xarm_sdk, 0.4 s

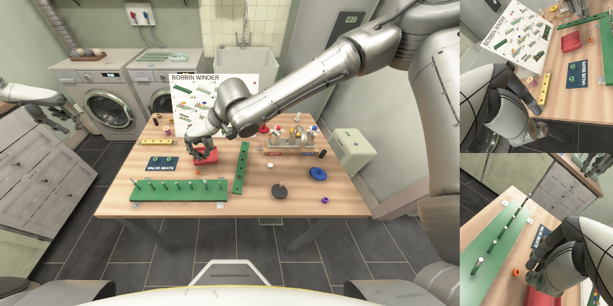R 477 98 113, 0 -1 -100, 3 100 -1, 0, tips 17 43 133, 25 58 134, 7 58 134, -11 45 62. L 518 510 201, 0 -1 -100, -58 82 -1, 5, tips 16 -36 134, 17 -66 135, 7 -47 80, -11 -44 71. Base. Head 0 48. Camera 133 3 512, 67 0 -75, 0 -100 0
right.set_servo_cartesian([476.7, 97.9, 113.4, -179.6, 0.3, 178.1])
right.set_gripper_position(0)
right.move_thumb(17.4, 42.5, 132.6)
right.move_index(24.8, 57.9, 134.3)
right.move_middle(7.0, 57.8, 134.3)
right.move_ring(-10.8, 45.3, 62.3)
left.set_servo_cartesian([517.8, 509.8, 201.5, -179.7, -0.1, -144.9])
left.set_gripper_position(37)
left.move_thumb(16.1, -35.8, 134.4)
left.move_index(16.8, -66.1, 135.4)
left.move_middle(7.1, -46.8, 80.0)
left.move_ring(-10.6, -43.7, 70.8)
base.move(0.0, 0.0, 0.0)
head.move(0.0, 48.0)

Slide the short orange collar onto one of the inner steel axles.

right.set_servo_cartesian([465.7, 111.8, 112.0, -179.7, 0.0, 178.3])
right.move_thumb(17.4, 43.0, 134.0)
right.move_index(25.8, 55.9, 135.3)
right.move_middle(7.0, 57.3, 135.4)
right.move_ring(-10.8, 43.4, 71.1)
left.set_servo_cartesian([518.0, 508.8, 201.8, -179.7, -0.1, -144.9])
left.set_gripper_position(39)
left.move_thumb(16.2, -35.5, 134.5)
left.move_index(17.3, -66.3, 135.5)
left.move_middle(7.1, -46.8, 80.1)
left.move_ring(-10.6, -43.9, 70.6)
base.move(-0.1, 0.2, 0.0)
head.move(-0.1, 48.0)
